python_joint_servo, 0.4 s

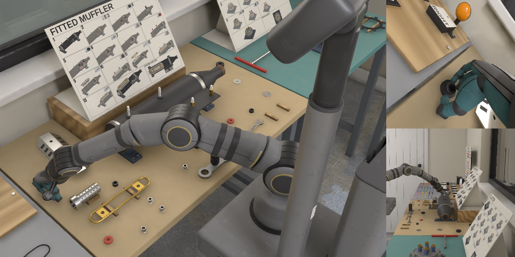R joints -29 64 12 56 -46 33 55, 597 342 818, -1 0 -100, 99 17 0, 19, tips 14 17 91, 14 59 92, 5 37 63. Torso joints 524. Base. Camera -286 710 1828, 51 -56 -66, -74 -67 0
arm.servo_j([-0.515, 1.115, 0.202, 0.985, -0.806, 0.570, 0.968])
arm.gripper.move(0.019)
arm.move_thumb(0.014, 0.017, 0.091)
arm.move_index(0.014, 0.059, 0.092)
arm.move_middle(0.005, 0.037, 0.063)
torso.move(0.524)
base.move(0.000, 0.000, 0.000)

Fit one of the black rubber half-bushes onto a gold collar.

arm.servo_j([-0.514, 1.116, 0.202, 0.985, -0.805, 0.570, 0.968])
arm.gripper.move(0.014)
arm.move_thumb(0.014, 0.020, 0.090)
arm.move_index(0.014, 0.055, 0.090)
arm.move_middle(0.005, 0.037, 0.060)
